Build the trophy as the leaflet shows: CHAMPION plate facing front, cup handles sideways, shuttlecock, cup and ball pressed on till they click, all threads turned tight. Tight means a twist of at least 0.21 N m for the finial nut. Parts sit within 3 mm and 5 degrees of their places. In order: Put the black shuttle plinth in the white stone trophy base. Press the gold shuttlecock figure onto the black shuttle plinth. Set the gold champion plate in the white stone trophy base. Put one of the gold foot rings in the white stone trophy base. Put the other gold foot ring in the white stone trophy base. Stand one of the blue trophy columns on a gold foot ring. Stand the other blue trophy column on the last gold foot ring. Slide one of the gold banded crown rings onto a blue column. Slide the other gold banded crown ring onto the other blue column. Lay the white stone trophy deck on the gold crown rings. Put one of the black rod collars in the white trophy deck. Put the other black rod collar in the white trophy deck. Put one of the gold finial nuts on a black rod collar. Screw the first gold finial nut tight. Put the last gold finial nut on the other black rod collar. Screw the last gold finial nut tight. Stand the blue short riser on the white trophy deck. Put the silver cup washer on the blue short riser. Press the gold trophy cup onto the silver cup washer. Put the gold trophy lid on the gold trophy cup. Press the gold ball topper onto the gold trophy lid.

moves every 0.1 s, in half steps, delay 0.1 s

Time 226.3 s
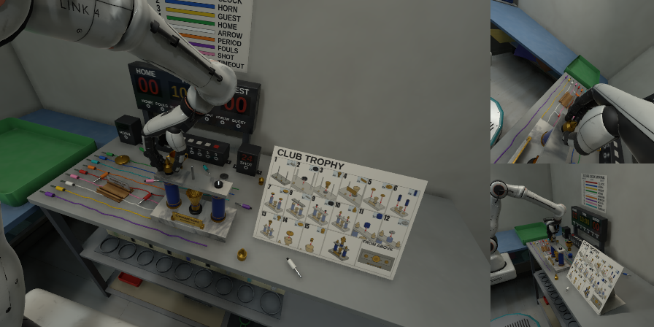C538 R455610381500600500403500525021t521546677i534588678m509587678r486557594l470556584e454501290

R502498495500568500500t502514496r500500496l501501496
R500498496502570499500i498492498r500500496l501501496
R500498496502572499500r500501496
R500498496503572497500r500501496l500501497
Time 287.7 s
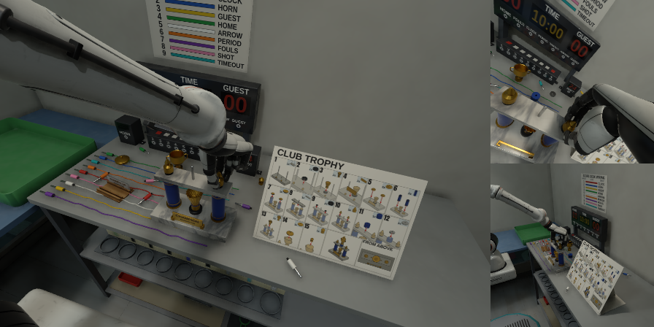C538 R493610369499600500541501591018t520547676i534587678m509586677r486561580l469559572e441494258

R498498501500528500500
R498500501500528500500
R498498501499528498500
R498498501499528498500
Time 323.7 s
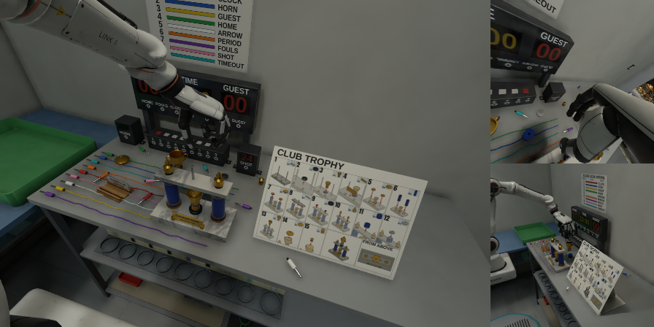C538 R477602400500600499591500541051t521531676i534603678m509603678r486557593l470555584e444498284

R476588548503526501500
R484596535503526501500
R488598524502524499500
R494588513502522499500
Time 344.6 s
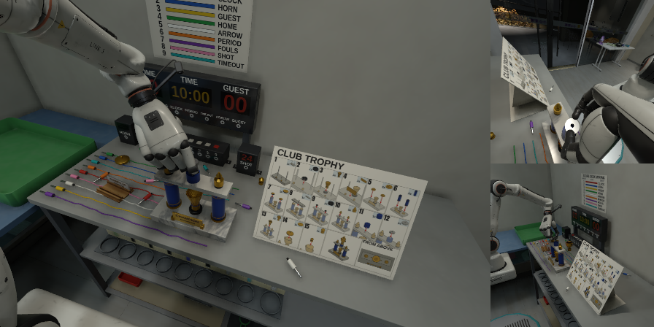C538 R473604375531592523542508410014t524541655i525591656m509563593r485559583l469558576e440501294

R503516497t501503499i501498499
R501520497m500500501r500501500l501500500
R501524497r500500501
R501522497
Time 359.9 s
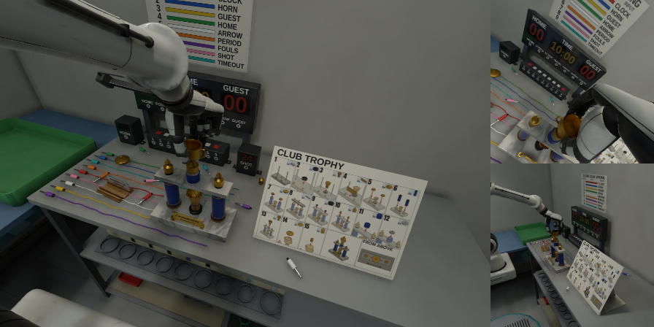C538 R473590375500600501527499596049t521530676i534601678m508600678r486561579l469559572e438495248

R501528497t504538489i498480495
R499528498
hold
hold
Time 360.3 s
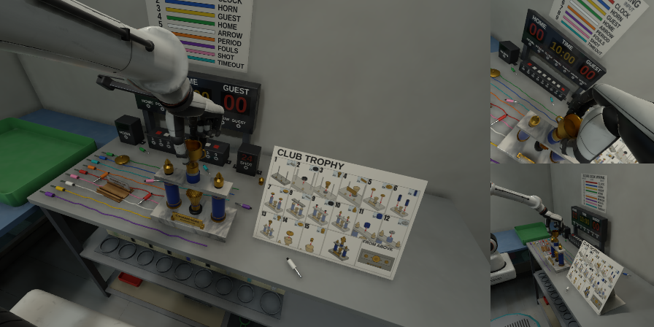C538 R474591375500600502527498596049t521530676i534600678m508599677r486561579l469559572e438495248

R500512496
R500500496
R501496497
R499494498
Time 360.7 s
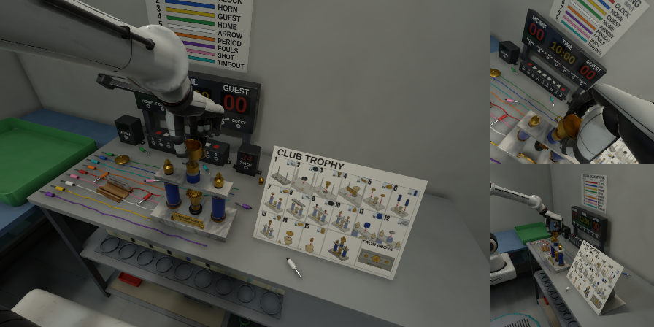C538 R474590375500600501527499596049t521530676i534601678m508599677r486561579l469559572e438495248

R499492498
R501490497
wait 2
R499496498
R499502498t503529493i498485497m500486496
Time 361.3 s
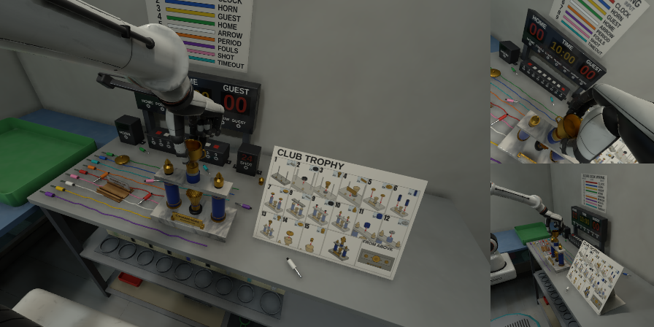C538 R474590375500600501527499596049t521530676i534601678m508599678r486561579l469559572e438495247

Rt501510498i499495499m500495498
Rt500499500i500501500m500501500
R501500497t500499500i500501500m500501500
Rt500499500i500502500m500502500
Rt500498500i500502500m500502500
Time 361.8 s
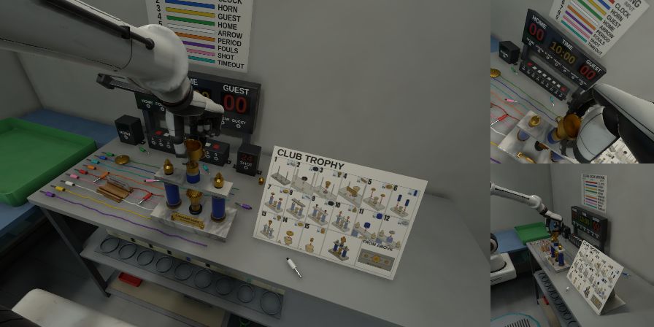C538 R474590375500600501527499596053t521528677i534603678m508602678r486561579l469559572e438495248

R499498498t500495500i500505500m500506500r500499502l500499502
Rt500491500i500511500m500512500r500496504l500500504
R502494499t501493500i500508500m501509500r500497509l501497507
R502476499t501497500r500499506l501499504
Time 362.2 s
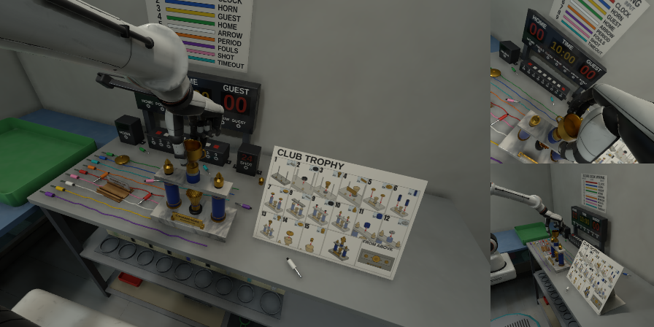C538 R473590375500600501527499596068t521521677i534611678m508611678r486558582l468559575e438495248

R500454500r500500504l501497507
R493440505r500500503l501499505
R481442512498504501500t500501500i499498500m500499500l501498504
R460458529498506501500r500500503l501500502
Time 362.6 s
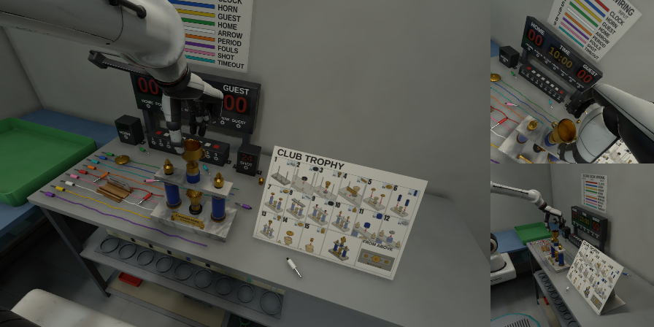C538 R472580376500600501527499596072t521520677i534613678m509613678r486557589l469556583e438496245

R437476547500508500500t500501500r500500503
R421494560500510500500r500500503l500500501
R412500565500510500500r500500503
R412506565500510500500
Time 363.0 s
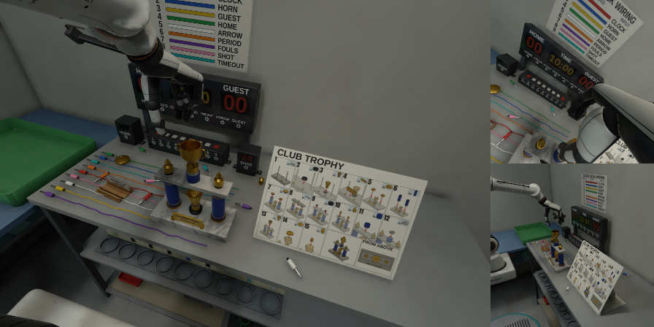C538 R458576386500600500534500594070t521521677i533611678m509612678r486557593l470555584e441495250

R411508564503510501500
R409510564503510501500
R413512563501512502500
R413518563501512502500
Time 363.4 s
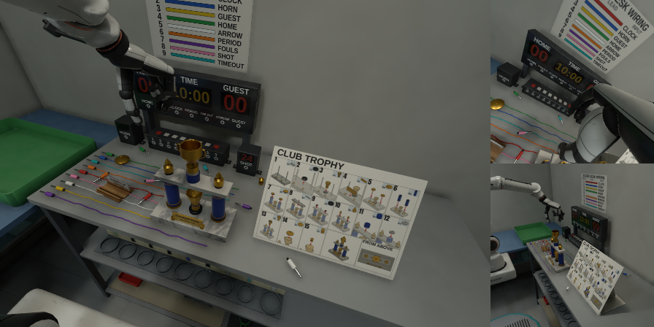C538 R438578401500600500542500591070t521521677i533611678m509612678r486557594l469555584e442494266

R415522562503510501500
R415526562503510501500
R417530561501510502500
R418538559501510502500
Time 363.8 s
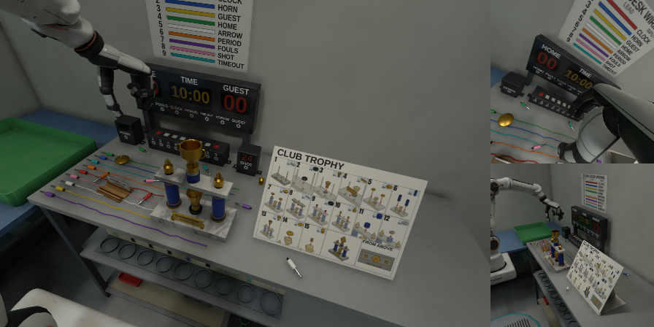C538 R419583415500600500550500586070t521521677i533611678m509612678r486557594l469555584e436498284

R422544557503510501500
R426552553503510501500
R429558550503510501500
R434568546503510501500
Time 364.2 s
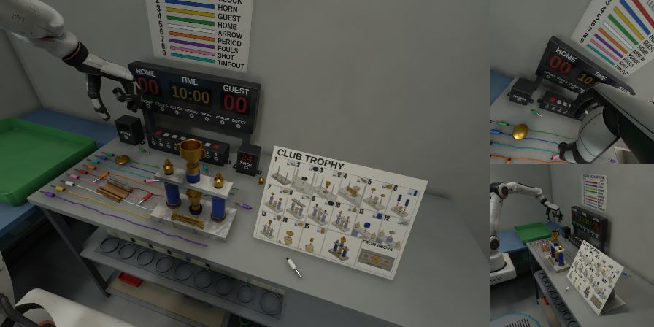C538 R402594428500600499558501582070t521521677i533611678m509612678r486557594l469555584e426507302

R439578542503510501500
R452586536503510501500
R458594530503510501500
R470596521503510501500
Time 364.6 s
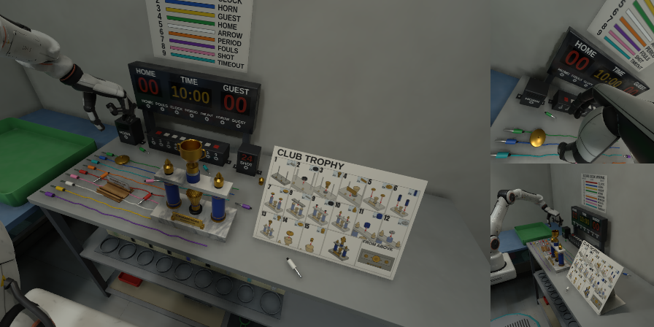C538 R389612438500600499564500577070t521521677i533611678m509612678r486557594l469555584e416521317

R478596515503510501500
R488590509501510502500
R495576504501508502500
R500560500
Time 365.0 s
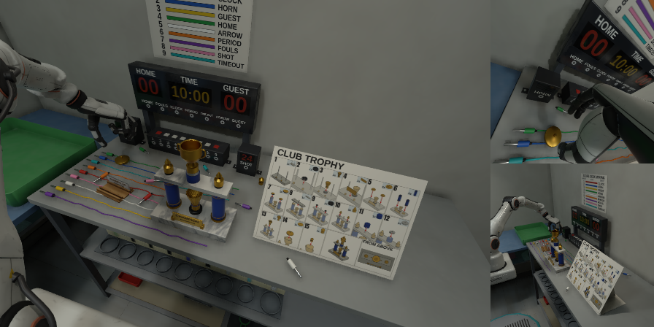C538 R384633441500600499570501571070t521521677i533611678m509612678r486557594l469555585e409534326

R501544497503502501500
R503522497
hold
R501496497
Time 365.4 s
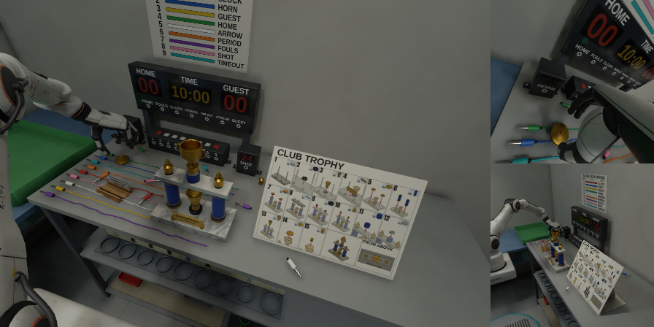C538 R384642442500600500571500570070t521521677i533611678m509612678r486557594l469555585e408539329

hold
R501502497
R503520497
R503540497
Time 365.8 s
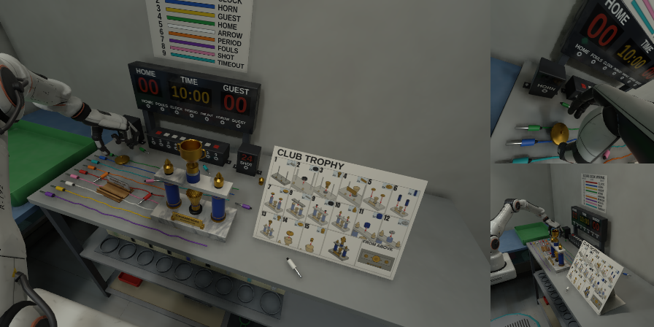C538 R384642442500600500571500570070t521521677i533611678m509612678r486557594l469555584e408539329

R501548497
R501548497
R501538497
R501528497
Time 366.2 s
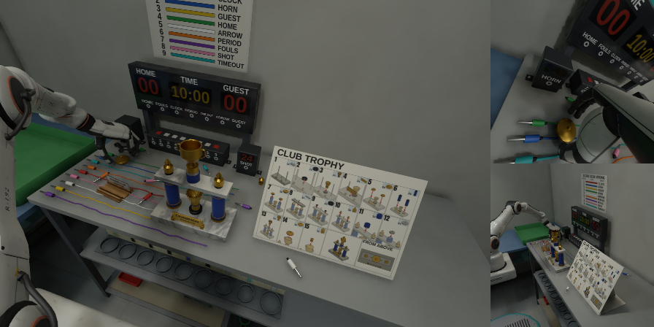C538 R384653441500600499571501570070t521521677i533611678m509612678r486557594l469555585e407544331

R501510497
Ri501501500
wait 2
Rt500505500i500495500m500495500
hold
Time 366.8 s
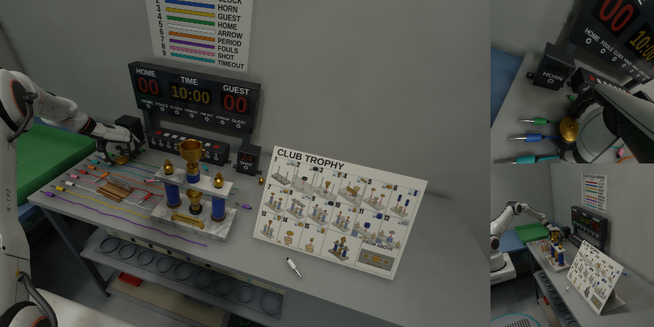C538 R384655442500600500571500570069t521521676i534611678m509612678r486557594l469555585e406545331

Rm500495500
Rt500504500i500495500m500495500
Rt500504500i500495500m500495500
Rt500504500i500495500m500495500
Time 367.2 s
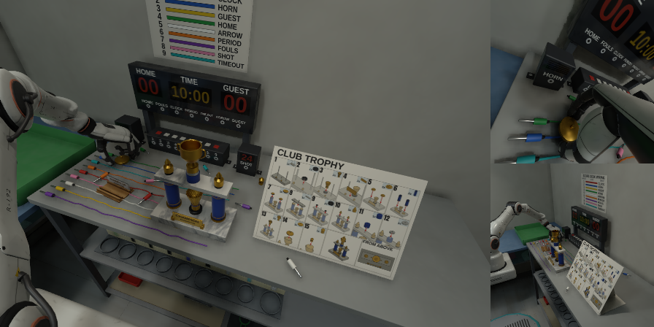C538 R384655442499600500571500570060t521524677i534606678m509605678r486557594l469555585e406545331

Rt500505500i500495500m500495500
Rt500505500i500495500m500495500
Rt500505500i500494500m500495500
Rt500501500i500494500m500501500
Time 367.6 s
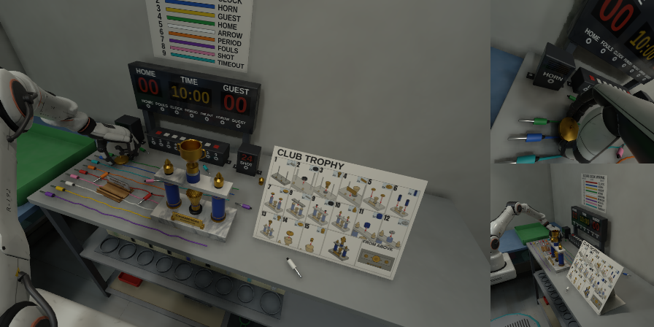C538 R384655442499600500571500570053t521526677i534601678m509600678r486557594l469555585e406545331

Ri500494500m500501500
Rt500505499i500498499m500498499
R502502495t501512499i499496499m500494499r500500497l501501498
R502484495t501517497i499494498m500492498r500500496l501501496
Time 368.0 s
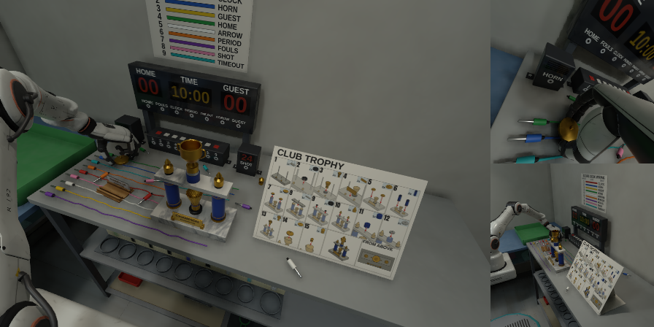C538 R384655442499600500571500570052t521526677i534598678m509599678r486557594l469555584e406545331

R503460497t501518497i499493498r500500496
R502430499t501517497i499491498m500491497r500500496l501501496
R503412497r500500496l501501496
R508400493r500500496
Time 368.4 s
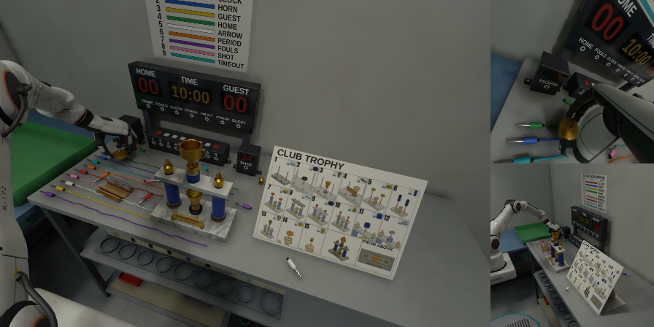C538 R384645441500600500571500570049t522528677i534598678m509599678r486557589l470557580e407541330

R513394488500502500500r499501496l500501497
R518390486r499501496l500501497
R523394482
R530398477r500501496l500501497
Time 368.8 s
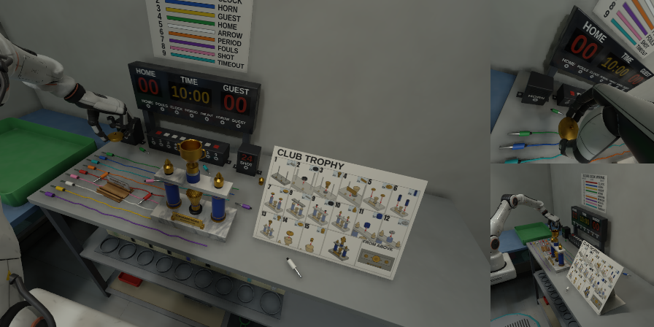C538 R387622439499600501572500570049t522528677i534598678m509599678r486558584l470558575e411530323

R536396472
R545402467
R552410462t500517497r499502499l500501499
R558416457
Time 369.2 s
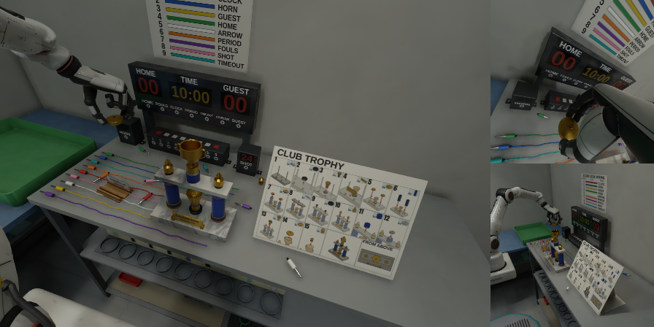C538 R396601433499600501572500570049t522528677i534598678m509599678r486558581l469559573e417518315

R563422453
R570428448r500502499
R575436444497502499500
R579444440
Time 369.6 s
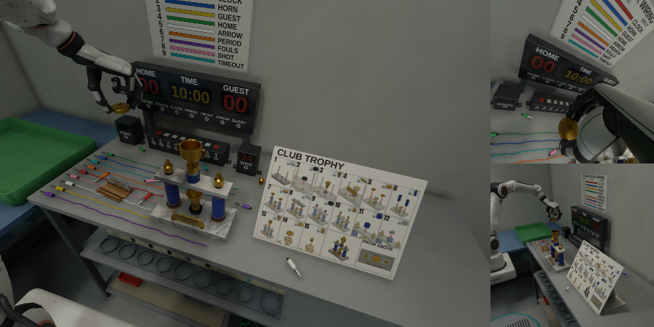C538 R409584423499600501572500570049t521528677i534598678m509599678r486561580l469560572e426507302

R581450439
R583458439
R586464435
R588470435
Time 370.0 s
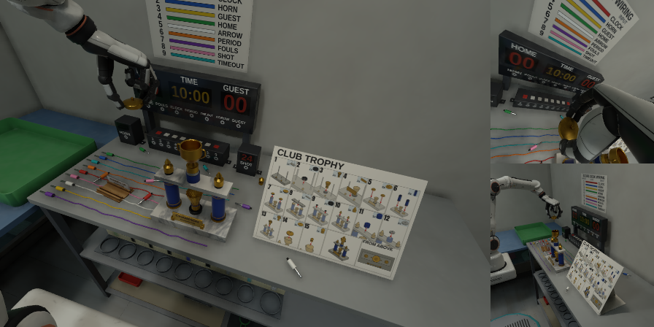C538 R427575410499600501572500569049t521528677i534598678m509599678r486561579l469560572e434499286

R590474434
R588480435498500501500
R588484435
R590488434497502499500
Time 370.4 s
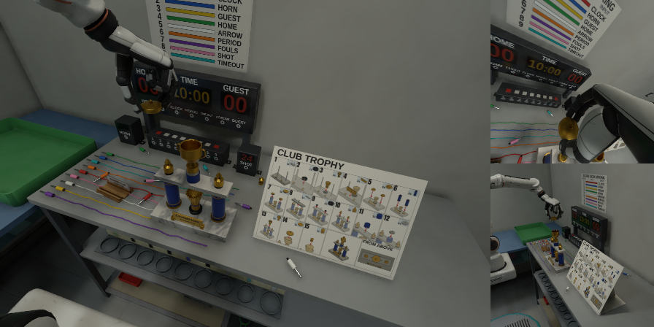C538 R446570396498600501572501570049t521528677i534598678m509599678r486561579l469560572e441495269

R588492435
R587496437
R582500441
R567514452
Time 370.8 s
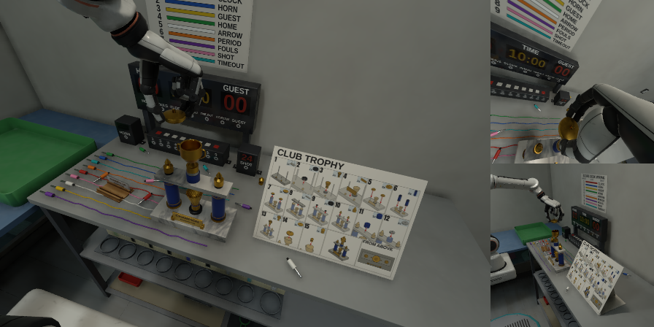C538 R465568382498600500572501569049t521528677i534598678m509599678r486561579l469560572e442494254

R550528463
R526536479
R508538493
R500524500
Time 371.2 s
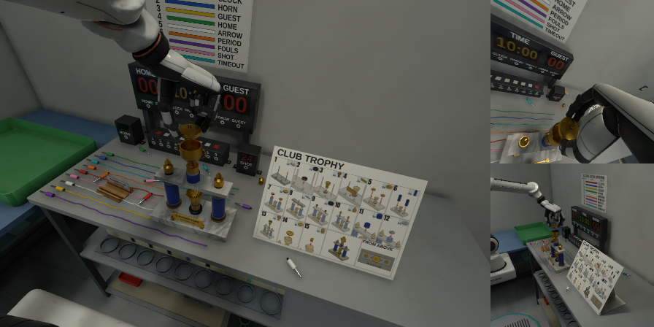C538 R474575375498600500572502569049t521528677i534598678m509599678r486561579l469560572e441495247

hold
R501498497
R501498497
R501500497
